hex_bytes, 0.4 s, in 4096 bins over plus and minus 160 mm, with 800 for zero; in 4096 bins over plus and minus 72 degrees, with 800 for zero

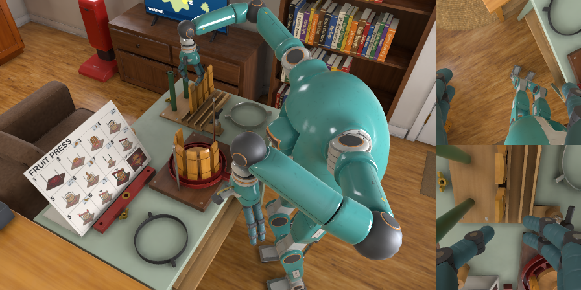R -111 930 1311, 4 100 -3, 92 -5 -38, 34, tips 0 -26 145, 12 25 147, -12 25 147. L 60 761 506, -1 100 1, -47 -1 88, 126, tips 0 75 145, 12 -74 147, -12 -74 147. Base. Camera 1129, 0 71 70, 100 0 0

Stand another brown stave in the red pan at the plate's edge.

8AE79485A8078008A2BC1800800800800800800800800800800800800800800800000800800800800800800800800800800800800
